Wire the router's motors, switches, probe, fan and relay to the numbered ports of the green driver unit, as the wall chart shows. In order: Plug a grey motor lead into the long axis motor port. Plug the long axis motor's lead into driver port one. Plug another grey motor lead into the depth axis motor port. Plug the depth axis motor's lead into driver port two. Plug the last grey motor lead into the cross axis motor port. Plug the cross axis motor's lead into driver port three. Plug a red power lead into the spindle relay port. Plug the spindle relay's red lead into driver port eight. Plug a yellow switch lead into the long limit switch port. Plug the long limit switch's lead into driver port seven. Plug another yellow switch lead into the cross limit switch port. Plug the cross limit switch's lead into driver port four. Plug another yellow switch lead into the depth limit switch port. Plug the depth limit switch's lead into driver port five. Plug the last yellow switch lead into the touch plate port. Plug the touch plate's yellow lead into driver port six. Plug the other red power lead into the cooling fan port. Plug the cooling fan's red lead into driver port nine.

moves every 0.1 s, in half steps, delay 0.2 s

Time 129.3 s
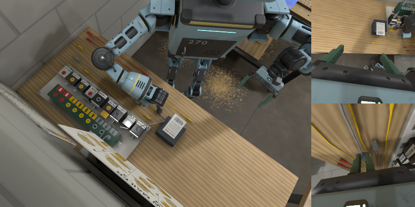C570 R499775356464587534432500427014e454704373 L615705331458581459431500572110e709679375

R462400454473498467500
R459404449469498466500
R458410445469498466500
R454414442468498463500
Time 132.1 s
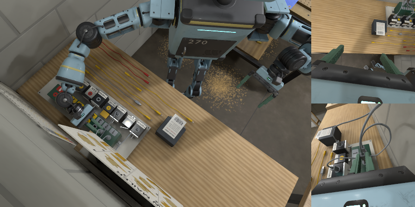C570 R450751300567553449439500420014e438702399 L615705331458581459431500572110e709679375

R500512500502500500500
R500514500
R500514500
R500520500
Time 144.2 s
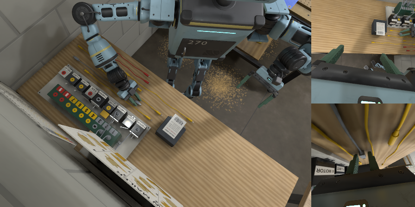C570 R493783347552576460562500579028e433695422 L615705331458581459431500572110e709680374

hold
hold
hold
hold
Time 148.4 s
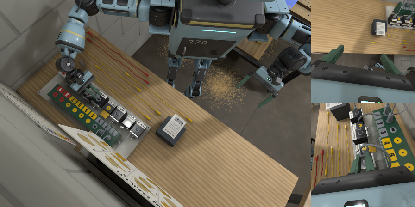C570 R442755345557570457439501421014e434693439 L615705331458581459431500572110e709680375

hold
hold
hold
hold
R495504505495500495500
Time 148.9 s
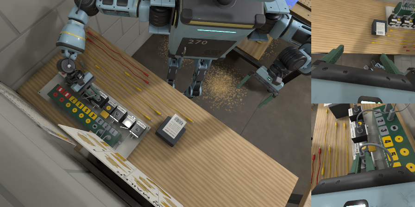C570 R442757345557570457439500420014e434693438 L615705331458581459431500572110e709679375

R490508508492500490500
R492510506
R498510501499500498500
R500512500
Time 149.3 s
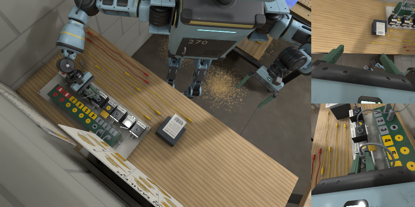C570 R441758346560566455440500420014e434694438 L615705331458581459431500572110e709679375

R500514500
R500514500
R500514500
hold
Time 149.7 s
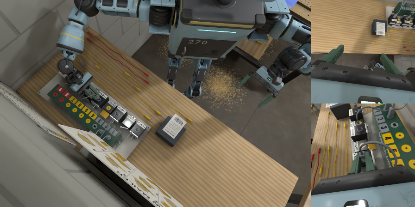C570 R440760346560565454440500420014e433694437 L615705331458581459431500572110e709679375

hold
hold
hold
R500512500
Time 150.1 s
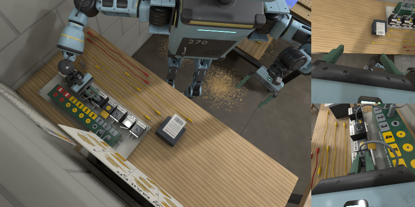C570 R440762346560565454440500420014e433694436 L615705331458581459431500572110e709679375

R500522500
R500528500
R500530502
R500526502
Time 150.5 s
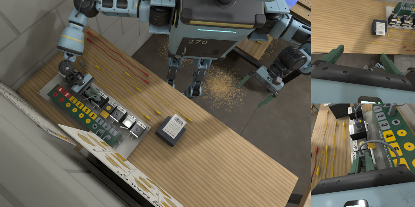C570 R440763346561564454440500420014e433694435 L615705332458581459431500572110e709679375

hold
hold
hold
R500510500
R500502500503500503514
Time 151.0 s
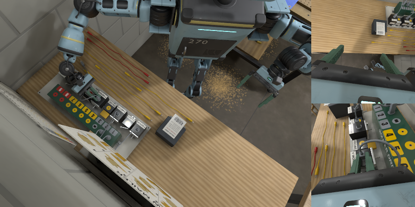C570 R440764346561564453439500420014e433694434 L615705332457581459431500572110e709679375

R500498500
hold
hold
R500498502
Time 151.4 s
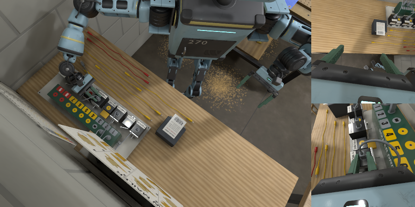C570 R440764346561565454440500420028e433694435 L614705331458581459431500572110e709680375

R492492506
R480482514
R465464525502502500500
R457444533505502503500
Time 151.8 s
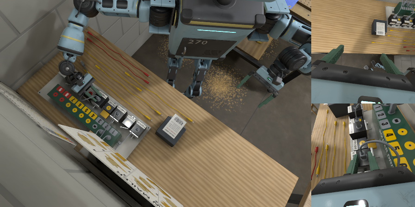C570 R440763346560565454439500420028e433694436 L615705331458581459431500572110e709679375

R457422535515504514500e508496543
R460408530525508523500e508492537
R466402529532512528500
R471412534538512530500
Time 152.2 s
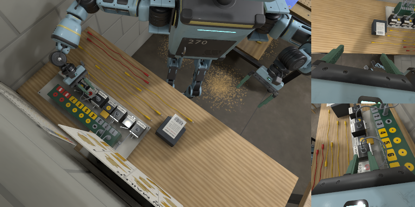C570 R432754352558568455438501421028e434693443 L614705331458581459431500572110e709679375

R471448563540512532500
R466486589539512534500
R465512603540514532500e515488543
R467526605540514532500e516488543
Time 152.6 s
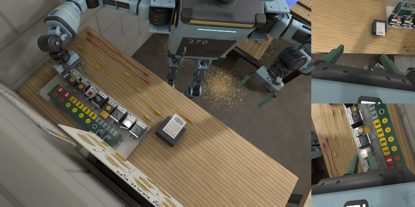C570 R424734362535590473430506429028e435689448 L615705331458581459431500572110e709679375

R467536603540512532500e517484541
R468542599540512532500e514480534
R471554596540512532500e511478523
R473568586538512532500e506480510
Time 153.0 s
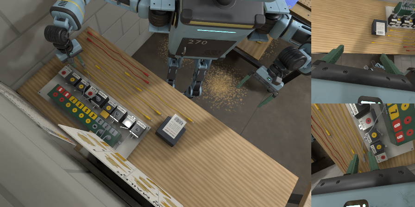C570 R416738385509600499421507439028e439686458 L615705331458581459431500572110e709679375

R481586561534512529500e494490484
R487598536531510526500e482500457
R494586517522506520500e481506452
R498564508514504512500e485510459
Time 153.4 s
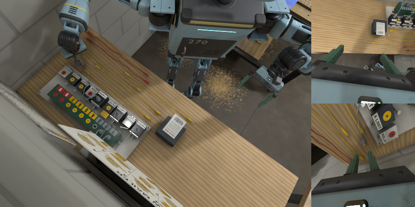C570 R410754403487595527414503449028e440682460 L615705331458581459431500572110e709679375

R500534502
hold
hold
hold
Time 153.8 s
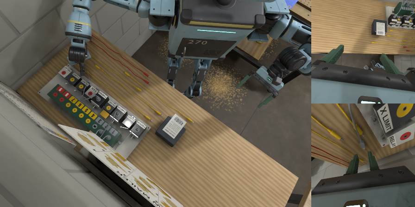C570 R409768405479590539412500452028e437683451 L615705331458581459431500572110e709679375

hold
R496538507487492493500
R493572513477488486500
R495570511482490490500
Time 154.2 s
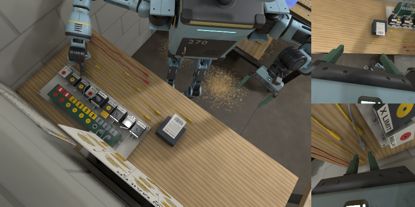C570 R409769405479591537413500451028e437683451 L615705331458581459431500572110e709679375

R497552503
R500532500e496512491
R500518500498500500500
hold
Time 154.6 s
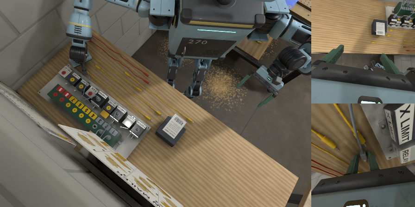C570 R408783407483595527416500446028e437684452 L615705331458581459431500572110e709679375

R500510500500500498472
hold
hold
hold
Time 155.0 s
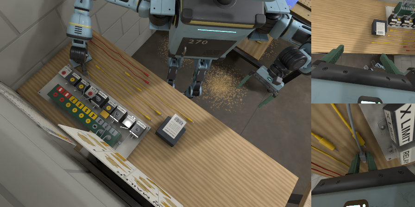C570 R408783407482595526416499446015e437685452 L615705331458581459431500572110e709679375

hold
hold
R505492503
R506470501499500498500
R503434488493498496500
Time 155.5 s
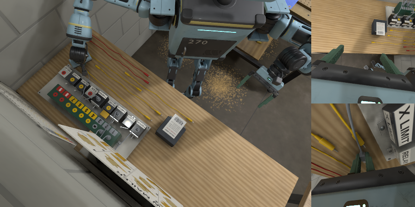C570 R408783407482595526416499446014e437685452 L615705331458581459431500572110e709679375

R508406477488496491500e519488548
R515396454481494485500e517496541
R521398431476492482500e509502521
R524402417472492479500e501508504
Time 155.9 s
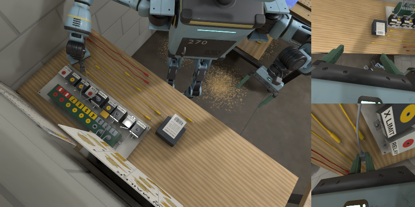C570 R409770405486597521417500445014e439682459 L615705331458581459431500572110e709679375

R526406410470492478500e496514493
R526410408469490476500e490516481
R529416404467490474500e485516468
R530418398467490474500e483516459
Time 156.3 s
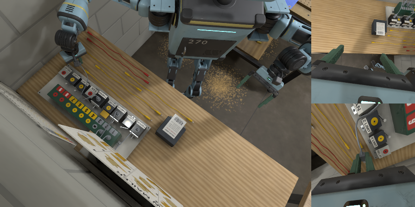C570 R414751391498600503420500441014e440684461 L615705331458581459431500572110e709679375

R533426397468490472500e482514448
R536434393468490472500e482512444
R535440389468490472500e482510436
R536450385468490470500
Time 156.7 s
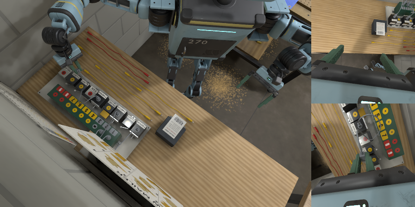C570 R421732369518596480425500434014e436687452 L615705331458581459431500572110e709680375

R538458384470490470500
R539468380470490470500
R539480378472492471500
R537500379474492471500
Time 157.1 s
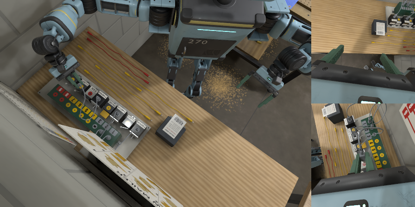C570 R430719342544580459431501428014e433688436 L615705331458581459431500572110e709679375

R535522387475492474500
R528558408477494474500
R519590437481494477500
R510610467485496484500
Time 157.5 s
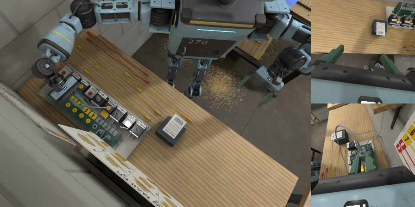C570 R439718316563559449437501422014e433689415 L615705331458581459431500572110e709679375

R503612488492498492500
R500594500
R501570502
R501546502
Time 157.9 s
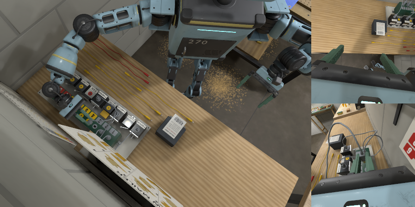C570 R441740306572544446440500420014e436697403 L614705331458581459431500572110e709679375

R500528502
R500514500
hold
hold
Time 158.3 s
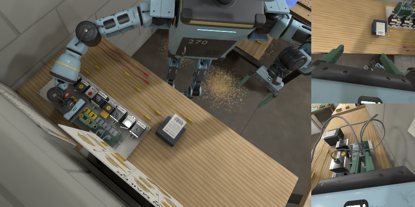C570 R442751306572544446440500420014e438701400 L615705331458581459431500572110e709679375

hold
hold
hold
R500506502494500490500
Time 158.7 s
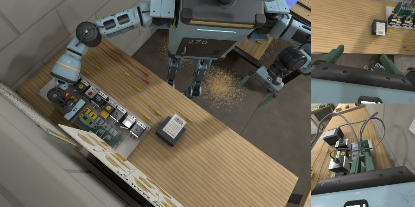C570 R442751306572544446440500420014e438701400 L615705331458581459431500572110e709679375

R499512504488502483500e505516489
R499516504
R500512500497500497500
R502510500
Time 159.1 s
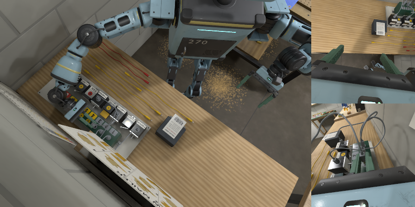C570 R441754307574536443439500421014e439703399 L615705331458581460431500572110e709679375

R502512500
R500514500
R500514500
hold
